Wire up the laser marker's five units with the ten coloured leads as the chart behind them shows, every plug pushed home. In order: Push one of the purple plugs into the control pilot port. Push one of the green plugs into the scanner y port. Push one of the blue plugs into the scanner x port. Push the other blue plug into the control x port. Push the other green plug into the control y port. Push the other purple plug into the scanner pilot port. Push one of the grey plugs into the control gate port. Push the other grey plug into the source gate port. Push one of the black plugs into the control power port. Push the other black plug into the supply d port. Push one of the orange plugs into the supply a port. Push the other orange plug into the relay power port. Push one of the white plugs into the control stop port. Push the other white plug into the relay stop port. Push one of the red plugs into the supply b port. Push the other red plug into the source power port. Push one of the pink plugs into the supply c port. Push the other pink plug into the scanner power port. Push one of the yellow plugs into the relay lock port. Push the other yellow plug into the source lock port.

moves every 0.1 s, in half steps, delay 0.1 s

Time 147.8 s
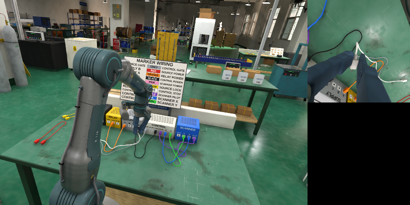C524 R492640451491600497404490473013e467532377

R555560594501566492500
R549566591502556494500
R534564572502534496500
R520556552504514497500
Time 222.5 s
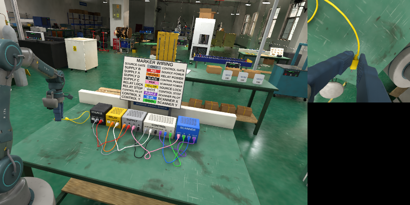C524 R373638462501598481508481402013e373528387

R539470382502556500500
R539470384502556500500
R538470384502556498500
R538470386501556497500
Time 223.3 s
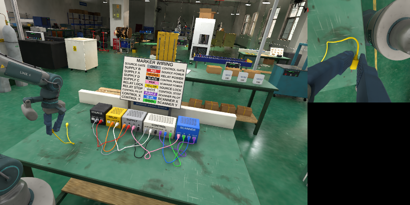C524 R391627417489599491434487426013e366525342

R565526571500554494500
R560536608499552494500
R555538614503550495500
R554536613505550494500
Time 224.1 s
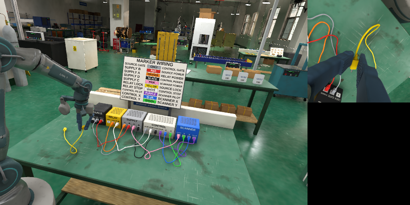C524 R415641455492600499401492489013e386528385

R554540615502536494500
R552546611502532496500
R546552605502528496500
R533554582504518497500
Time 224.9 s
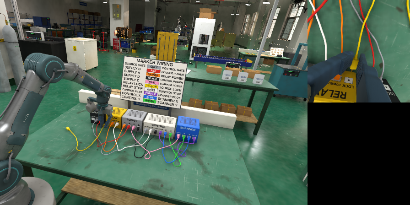C524 R430660490495600501402495520013e399546415

R499500504
hold
hold
hold
R500498502
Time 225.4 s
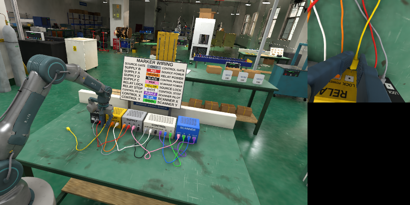C524 R430661491495600502402495520013e399547416

R502498508
R500498510
R500496508500498500500
R500496508
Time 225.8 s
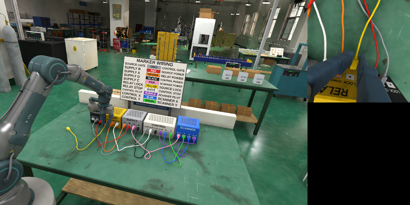C524 R431661493495600501402495520013e400548417

R500498510
R500498510
R500498508
R502496508500500500500
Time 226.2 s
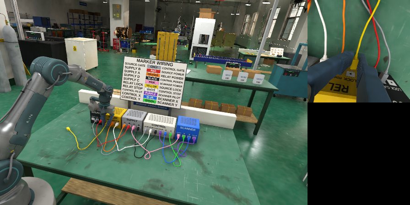C524 R431661496495600501402495520013e400549419

R500496508
R501496512
R503498516
R504498518
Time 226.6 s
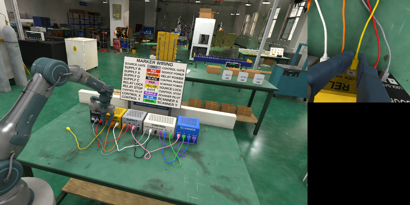C524 R432661498495600501402495520013e401551420

R501498512
R500498510
R501498514
R501498516
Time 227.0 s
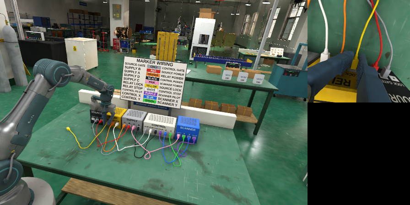C524 R432661499495600500402495520013e401552421

R502498518
R502498510
R500498502
R500498498
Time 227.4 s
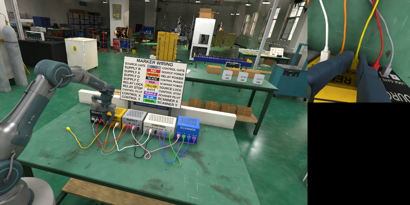C524 R432661500495600501402495520013e401552422

R499498494
hold
hold
R498498500
R499498504498500500510
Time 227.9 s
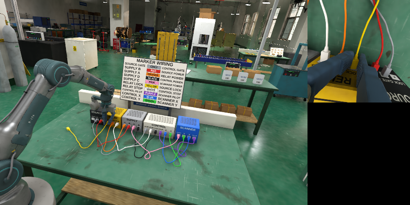C524 R432661500495600502402495519013e401552421

R499498504500500500504
R498498502
R504498497
R501494494
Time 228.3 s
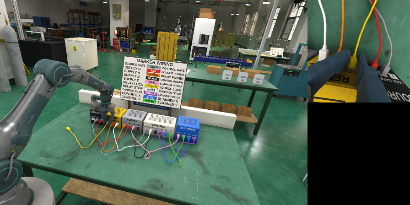C524 R432661501495600501402495520017e401552422

R498482492
R498468490500500500504
R494448479500498500500
R485432468500492502500
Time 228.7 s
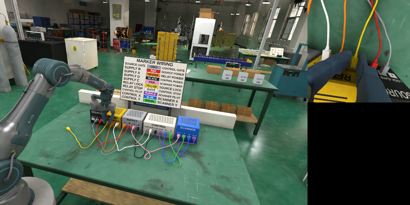C524 R432655498495600501402495519021e400549418

R466414464501482504500
R444408470499470506500
R412428494499462508500
R391458521499458510500
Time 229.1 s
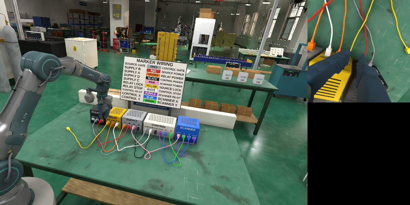C524 R423639493492600501400492503021e393541410

R382482539498454512500
R381494544497452512500
R382498547496452512500
R382498548495452511500
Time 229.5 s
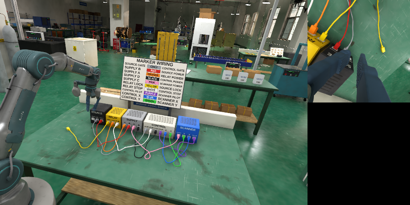C524 R400636501485599495406484471021e386544417

R383498548496454511500
R383504545495458511500
R389520543495464509500
R401538537496470507500
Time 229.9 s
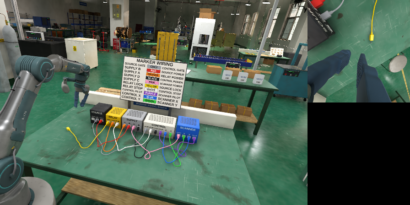C524 R373638513481597485423476441021e378554430

R431548524498480506500
R464546510499488504500
R489526501
R499508499
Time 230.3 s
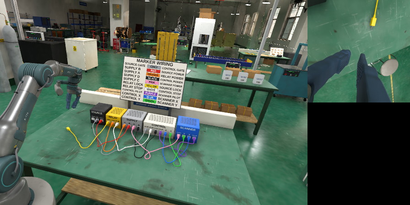C524 R363647516481596481430473434021e374561436

hold
hold
R510498480
R522496458500498500500
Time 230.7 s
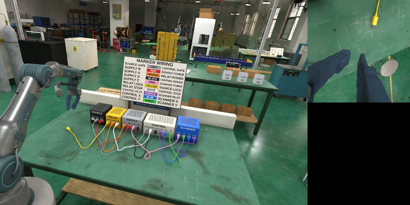C524 R363647515480596481430473434021e374560435

R534492429500492500500
R543494410500488500500
R549506401500488500500
R547518406500490500500
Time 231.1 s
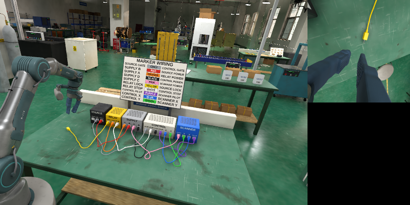C524 R372647498481596480435473429021e377548423

R532530432500492500500
R518534461
R508524485
hold
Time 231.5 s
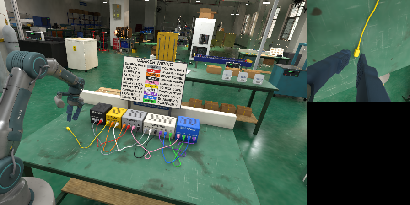C524 R377654489482596480438473427021e379545419

hold
hold
R487518482
R476538471
R477548472500498500500
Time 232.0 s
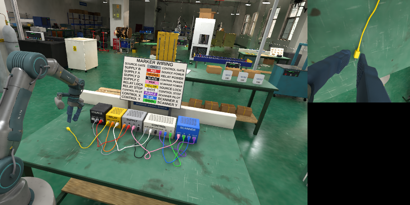C524 R374658486482596479438473427021e378544418

R487544485
R495538494
R499526499
R501518499
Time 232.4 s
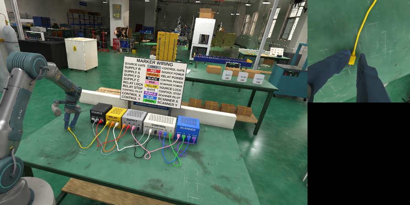C524 R373666484482596479438473426021e378546421

R501512499
R501506499
R500502500
R500500500
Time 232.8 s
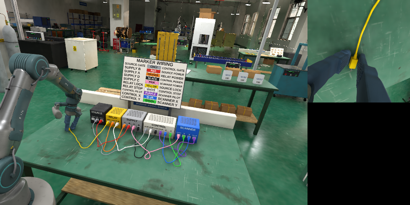C524 R373668484482596479438472426021e378547422

hold
R501498499500500500479
hold
hold
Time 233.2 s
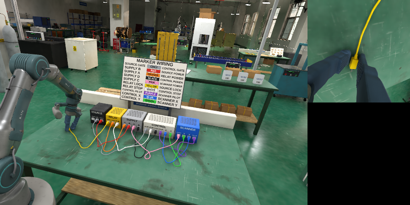C524 R373669484482596479438472426015e378548422

hold
hold
hold
R499476499
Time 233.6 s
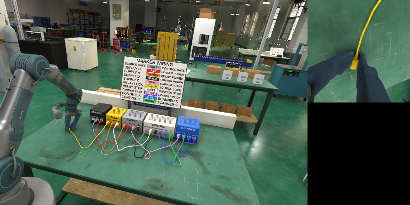C524 R373669484482596479438472426013e378548422

R501452499501506499500
R517434504505530493500
R534434507507556490500
R550448511508572488500
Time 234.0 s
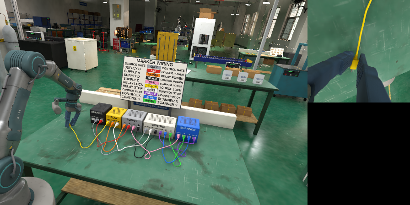C524 R377657486482597486423477440013e379542415

R561466512508578486500
R567482516506580485500
R570490517504578482500
R573506524501572484500
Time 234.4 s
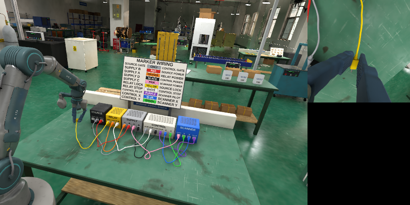C524 R390653489488599499401488492013e382539409

R570518529499560486500
R548530529499536490500
R520534527
R505524525
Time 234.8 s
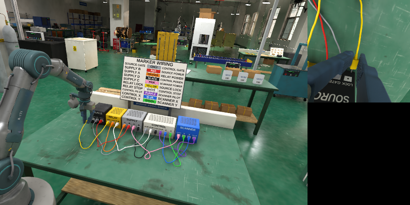C524 R401658495495600501402495520013e386543415

R503512524
R501502514
hold
hold
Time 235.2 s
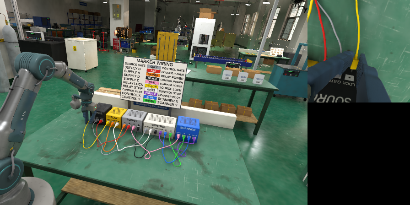C524 R401661499495600501402495520013e386545418

hold
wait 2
R500498500
R501498504
R502498508
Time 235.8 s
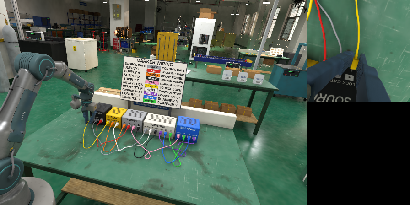C524 R401661499495600501402495520013e386546419

R502498508500502502500
R499500506
R501500506
R502498508
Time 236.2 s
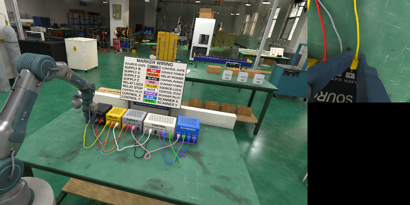C524 R402661501494600501402494521013e387547420

R502496508
R500496508
R500498508
R501498512
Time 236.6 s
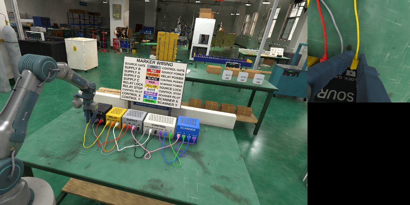C524 R402661502494600501402494521013e387548421

R503498514
R504498518
R503498514
R503498512
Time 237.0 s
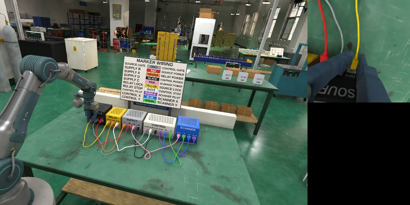C524 R403661505494600501402494521013e387549423

R503498512
R501498514
R502498518
hold
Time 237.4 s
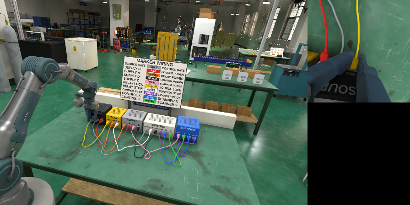C524 R403661506494600500402494521013e388551424

R501498506
R500498502
R499498496
R499498494
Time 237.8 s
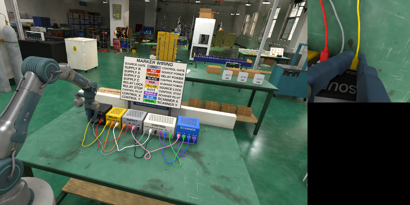C524 R403661506495600501402494521013e388550424

hold
hold
R500498500
R499498504498500500510
R499498504500500500504
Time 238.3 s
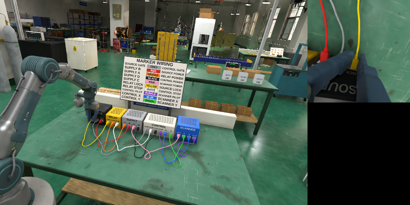C524 R403661506494600501402494521013e388550424

hold
R500496500
R501494496
R498482492
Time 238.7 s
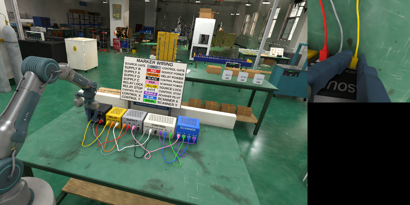C524 R403661507494600501402494520017e388550424

R498468490
R499446486
R504430481500502500527
R522416469500516502500
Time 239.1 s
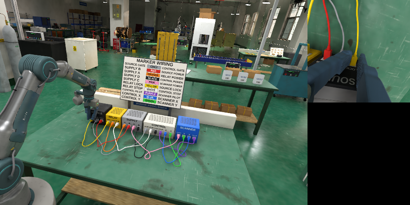C524 R403653505494600501402494521018e387546419

R545410461501532504500
R567416457502546506500
R579430458502554506500
R585442459502562505500
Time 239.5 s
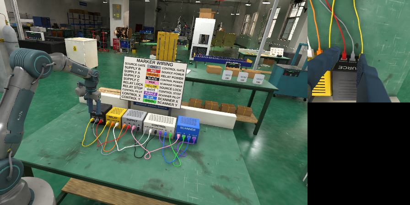C524 R413636497492600505411491545045e390539407

R588444460503564505500
R588444461505566506500
R585446461506568506500
R587446462506570502500
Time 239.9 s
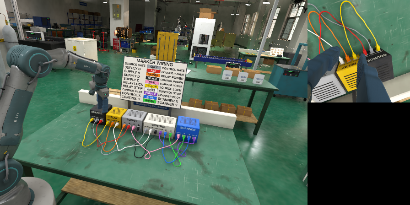C524 R432624489491599512442485580045e395535398

R587446461506568501500
R589444460506564501500
R589446460506562500500
R590446461506556499500
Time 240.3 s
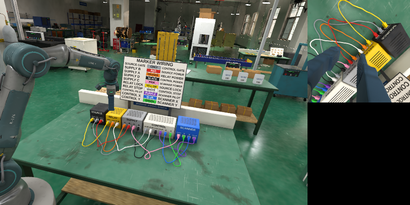C524 R451613481497598520487480597045e398533391

R584446463506548498500
R569456469504534498500
R547470476502520498500
R524484487500510498500
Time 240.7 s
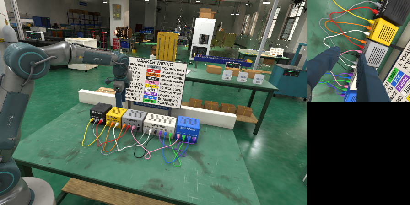C524 R468603474504597524517476596045e401533388

hold
hold
hold
hold
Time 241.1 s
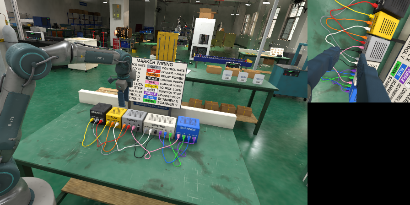C524 R470603473505597523520476595045e402533388

hold
R497496497
hold
hold
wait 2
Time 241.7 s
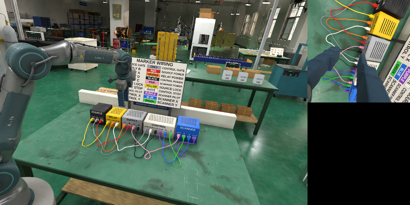C524 R470602473505597523520476595045e401533388

hold
hold
hold
hold
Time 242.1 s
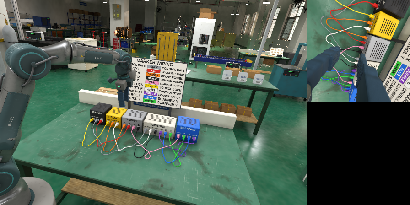C524 R470602473505597523520476595045e401533388

hold
hold
hold
hold
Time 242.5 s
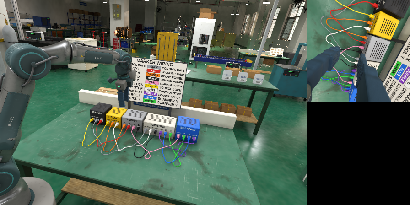C524 R470602473505597523520476595045e401533388

done
